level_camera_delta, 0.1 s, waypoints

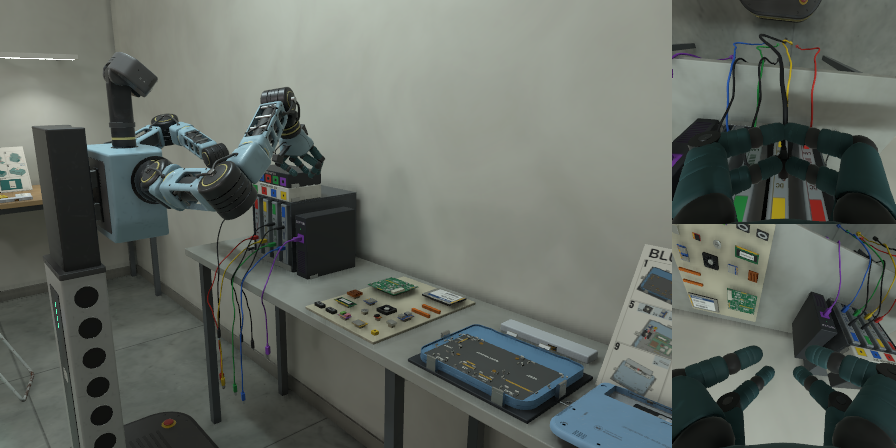R -77 202 1381, 28 85 45, -85 -1 53, 36, tips 19 -26 111, 19 26 111, -19 18 131, -19 -19 131. L -341 394 1669, 17 98 14, -68 1 74, 0, tips 19 5 108, 19 -5 108, -19 -9 108, -19 9 107. Base. Camera 1324, 0 24 97, 100 1 0

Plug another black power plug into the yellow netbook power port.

R499500500500501501501t500500500i500500500m500500500r500500500 L536533528500506501500t500484484i500522476m500522477r500479478 B500500500
